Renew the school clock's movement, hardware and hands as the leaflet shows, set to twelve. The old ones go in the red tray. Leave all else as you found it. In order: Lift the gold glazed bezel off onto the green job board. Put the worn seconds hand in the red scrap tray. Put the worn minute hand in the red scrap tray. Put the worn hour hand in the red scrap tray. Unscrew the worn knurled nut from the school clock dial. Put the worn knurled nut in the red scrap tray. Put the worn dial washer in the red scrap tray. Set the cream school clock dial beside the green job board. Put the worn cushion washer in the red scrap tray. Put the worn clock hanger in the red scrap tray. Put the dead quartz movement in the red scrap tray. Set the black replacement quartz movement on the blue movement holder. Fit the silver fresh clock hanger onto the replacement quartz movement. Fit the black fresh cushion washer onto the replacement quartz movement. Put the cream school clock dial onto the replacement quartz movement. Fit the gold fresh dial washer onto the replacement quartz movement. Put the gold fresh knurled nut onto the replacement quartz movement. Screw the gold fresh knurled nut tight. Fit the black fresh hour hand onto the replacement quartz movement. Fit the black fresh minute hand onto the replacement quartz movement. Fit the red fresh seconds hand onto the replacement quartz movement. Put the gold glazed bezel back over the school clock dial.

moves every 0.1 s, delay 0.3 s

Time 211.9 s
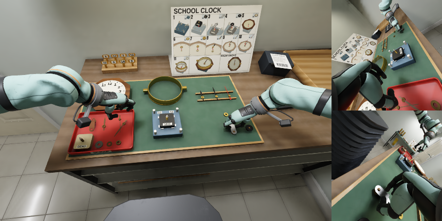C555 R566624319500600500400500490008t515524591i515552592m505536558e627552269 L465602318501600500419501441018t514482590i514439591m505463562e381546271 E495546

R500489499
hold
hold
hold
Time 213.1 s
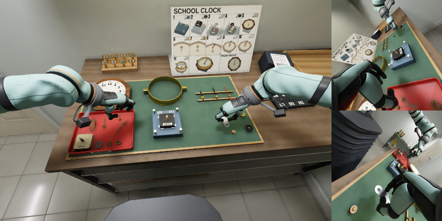C555 R556613320500600500401500489008t515523591i515551592m505537556e625550273 L465602318501600500419501441018t514482590i514439591m505463562e381546271 E495546

R452491505
R451495504
R451497504
R452498505
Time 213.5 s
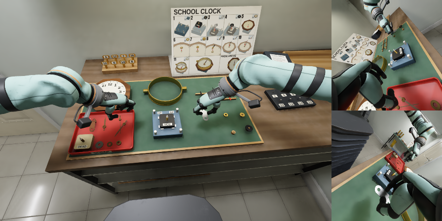C555 R533606323500600499401500489008t515523591i515551592m505537556e616551286 L465602319501600500419501441018t514482590i514439591m505463562e381547271 E495546

R456498504t499504498
R462499503
R475503502
R486505501
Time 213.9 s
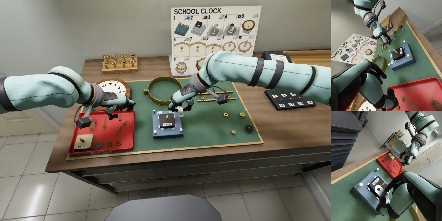C555 R511606326500600499401500488008t515523591i515551592m505537556e601554298 L465602318501600500419501441018t514482590i514439591m505463562e382546271 E495546

R495504500
hold
R501499499501499500500
hold
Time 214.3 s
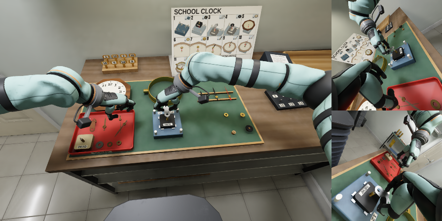C555 R501607327500600499401500489008t514524591i515551592m505537556e592556304 L465602318501600500419501441018t514482590i514439591m505463562e382546271 E495546

hold
hold
hold
hold
R501499499
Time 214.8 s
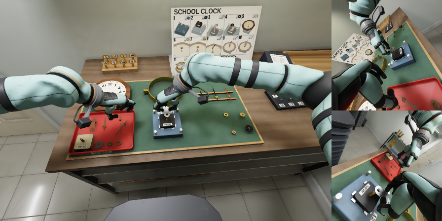C555 R501608327500600500401500488008t514524591i515551592m505537556e591557304 L465602318501600500419501441018t514482590i514439591m505463562e382546271 E495546

hold
R501498499
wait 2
R501500498500504500500
R502502498500506500500
R502505498500504500500
R501506499
R501505499
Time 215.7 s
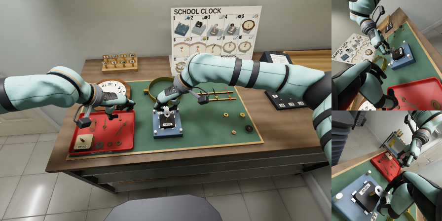C555 R502608327500600500400500490008t514524591i515551592m505537556e592557303 L465602318501600500419501441018t514482590i514439591m505463562e382546271 E495546

R500503499
R500501499
R500501499
R501503499
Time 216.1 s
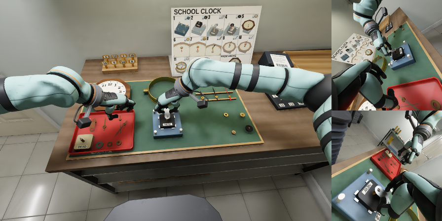C555 R502611326500600500400500494008t514524591i515551592m505537556e592558303 L465602318501600500419501441018t514482590i514439591m505463562e382546271 E495546

R501505499
R500506499
R500506499
R500505499
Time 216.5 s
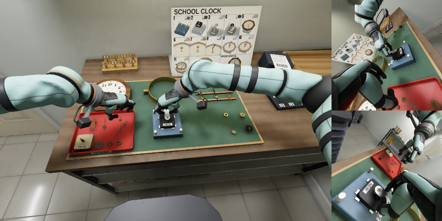C555 R502612327500600500400500494008t514524591i515551592m505537556e592559303 L465602318501600500419501441018t514482590i514439591m505463562e382546271 E495546

R500503499
R500501498
hold
R501499499
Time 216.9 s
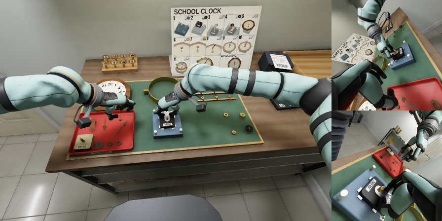C555 R502616327500600500400500494008t514524591i515551592m505537556e592561303 L465602318501600500419501441018t514482590i514439591m505463562e382546271 E495546

hold
Rt500503498i500496498
R500498499500499500500t500501499i500499499
R500498499500498500500t500499500i500501500
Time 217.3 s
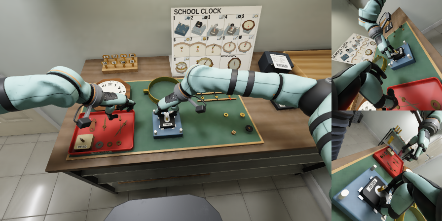C555 R502616326500600500400500494008t514524591i515551592m505537556e592561303 L465602318501600500419501441018t514482590i514439591m505463562e382546271 E495546

R500499499500500500500t500498500i500501500
R501497499t500497500i500502500
R501490499500501500500t500497500i500505500m500500502
R501482499t500499500m500500504
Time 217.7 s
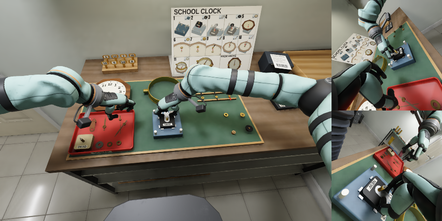C555 R502616326500600500400500492008t514524591i515552592m505537556e591561303 L465602318501600500419501441018t514482590i514439591m505463562e382546271 E495546

R505478498t499495499i499508499m500500504e505485501
R512477497t499493500i498509499m500500504
R528485496
R543493495500499500500t500497500
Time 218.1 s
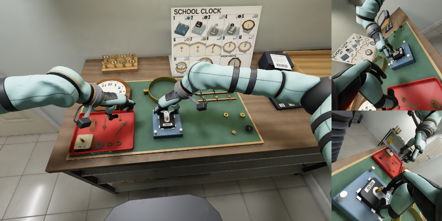C555 R502613327500600500400500494013t514520591i515556592m505537558e592559303 L465602318501600500419501441018t514482590i514439591m505463562e382546271 E495546

R550497494i500501500
R552498494
R552499494499499500500m500500501
R551500494
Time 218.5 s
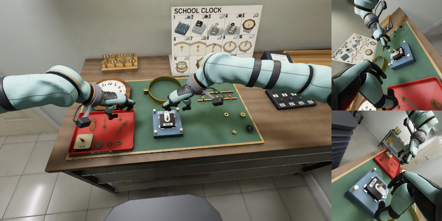C555 R514606325500600500400500493024t513514591i513564592m505537562e603553297 L465602318501600500419501441018t514482590i514439591m505463562e382546270 E495546

R551501494
R551503494500499500500
R551506494
R551508494e515489474
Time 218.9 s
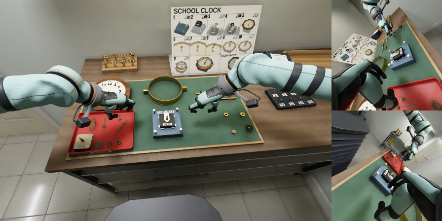C555 R536606323499600500400499492024t514514591i513565592m505537562e617550284 L465602318501600500419501441018t514482590i514439591m505463562e381546271 E495546

R551510494499499499500e512489477
R549511494
R547511495
R542510495
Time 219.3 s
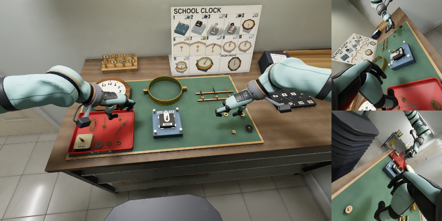C555 R559608321498600500400498492024t514514591i513565592m505537563e626546271 L465602318501600500419501441018t514482590i514439591m505463562e381546271 E495546

R529512496
R515513497
R505507498
R501501499
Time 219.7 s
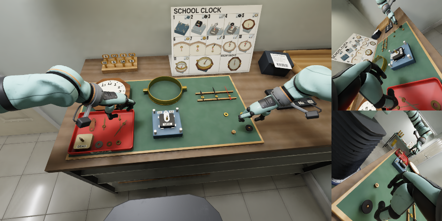C555 R579613319499600500400499491024t514514591i513565592m505537563e630543262 L465602318501600500419501441018t514482590i514439591m505463562e381546271 E495546

hold
hold
R499498499
hold
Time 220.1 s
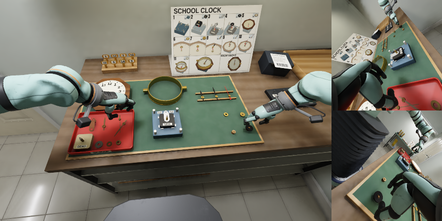C555 R584617319499600500400499491024t514514591i513565592m505537563e630544262 L465602318501600500419501441018t514482590i514439591m505463562e381546271 E495546

R498498499
hold
hold
R499498499
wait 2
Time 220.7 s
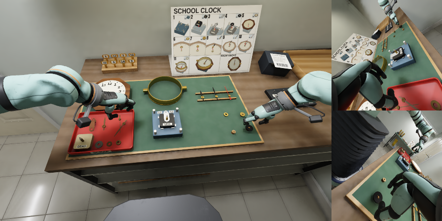C555 R583617319499600500400499491024t514514591i513565592m505537563e630544262 L465602318501600500419501441018t514482590i514439591m505463562e381546271 E495546

R499504500
R498509500501499500500
R498511499
R498510499500500500500
R499509499
R499507499
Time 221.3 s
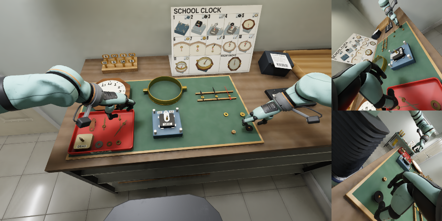C555 R583620319499600500401499490024t514514591i513565592m505537563e630545263 L465602318501600500419501441018t514482590i514439591m505463562e381546271 E495546

R499503499
hold
hold
Rt500505500i500495500
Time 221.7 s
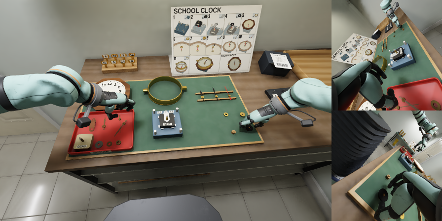C555 R583624319499600500401499490024t514514591i513565592m505537563e630548264 L465602318501600500419501441018t514482590i514439591m505463562e381546271 E495546

hold
Ri501495500
Ri501495500
Ri500495500
Rt501502500i501495500
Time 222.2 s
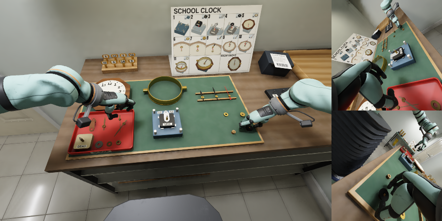C555 R583625319499600500401499490020t514517591i514561592m505537563e630549264 L465602318501600500419501441018t514482590i514439591m505463562e381546271 E495546

Rt501503500i501495500
Rt500501500i500499500
Rt500501499i500498499m500500498
Rm500500497
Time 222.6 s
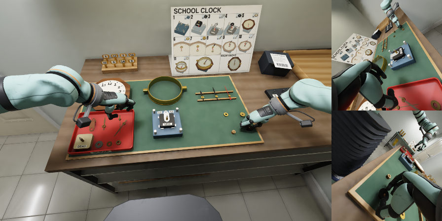C555 R583625319499600500401499490015t514519591i514556592m505537563e630549264 L465602318501600500419501441018t514482590i514439591m505463562e381546271 E495546

Rt500503499i500496499
Rm500500497
R500498499
R499496499
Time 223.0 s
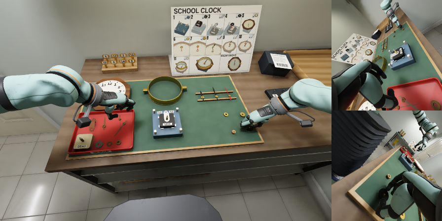C555 R583624319499600500401499490014t514520591i515555592m505537561e630548264 L465602318501600500419501441018t514482590i514439591m505463562e381546271 E495546

R499493499
R499490499
R499489499
R500487499
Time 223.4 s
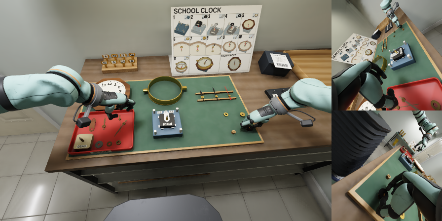C555 R583624319499600500401499490013t514521591i514555592m505537558e630548264 L465602318501600500419501441018t514482590i514439591m505463562e381546271 E495546

R500489499
hold
hold
hold
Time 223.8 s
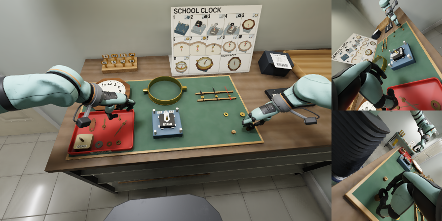C555 R583620319499600500400499490013t514521591i514555592m505537558e630546263 L465602318501600500419501441018t514482590i514439591m505463562e381546271 E495546

R492495499
R482491500
R471486501
R461482501e494499514
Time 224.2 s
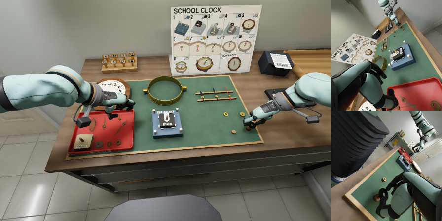C555 R582619319499600500400499490013t514521591i514555592m505537558e630545262 L465602318501600500419501441018t514482590i514439591m505463562e381546271 E495546

R455480501e491499519
R453480501
R452482501
R451485501
